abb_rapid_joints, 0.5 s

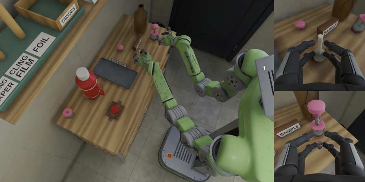R joints 32 0 24 104 26 -89 116, 564 -498 896, 68 -43 -60, -53 -85 1, 27, tips 18 -21 147, 18 21 146, -18 15 147, -18 -13 147. L joints -42 35 15 53 13 -54 105, 649 -311 862, 62 -54 -56, -66 -75 0, 22, tips 18 19 146, 18 -19 147, -18 -19 147, -18 19 147. Torso joints 610. Base. Camera 343 388 1954, 17 -37 -91, -90 -43 1
T_ROB_R: MoveAbsJ [31.5,0.2,24.0,103.8,25.6,-88.9,116.3], vmax, fine, tool0;
T_ROB_R: g_MoveTo 26.5;
T_ROB_R: Set_thumb [18.4,-21.4,146.6];
T_ROB_R: Set_index [18.4,21.1,146.1];
T_ROB_R: Set_middle [-18.4,15.1,146.8];
T_ROB_R: Set_ring [-18.4,-13.4,146.7];
T_ROB_L: MoveAbsJ [-42.0,34.9,14.5,52.7,13.2,-53.9,105.3], vmax, fine, tool0;
T_ROB_L: g_MoveTo 22.4;
T_ROB_L: Set_thumb [18.4,19.3,146.5];
T_ROB_L: Set_index [18.4,-19.1,146.7];
T_ROB_L: Set_middle [-18.4,-19.1,146.7];
T_ROB_L: Set_ring [-18.4,19.1,146.7];
Set_torso [609.9];
Set_base [0.0,0.0,0.0];

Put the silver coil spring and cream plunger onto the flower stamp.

T_ROB_R: g_MoveTo 26.7;
T_ROB_R: Set_thumb [18.4,-20.9,146.3];
T_ROB_R: Set_index [18.4,21.5,146.2];
T_ROB_R: Set_middle [-18.4,10.2,145.0];
T_ROB_R: Set_ring [-18.4,-8.3,144.9];
T_ROB_L: MoveAbsJ [-42.0,35.6,14.0,51.9,13.6,-53.2,104.3], vmax, fine, tool0;
T_ROB_L: g_MoveTo 22.5;
T_ROB_L: Set_thumb [18.4,19.3,147.1];
T_ROB_L: Set_index [18.4,-19.4,146.8];
T_ROB_L: Set_middle [-18.4,-19.4,146.8];
T_ROB_L: Set_ring [-18.4,19.4,146.8];
Set_base [0.0,0.1,0.0];
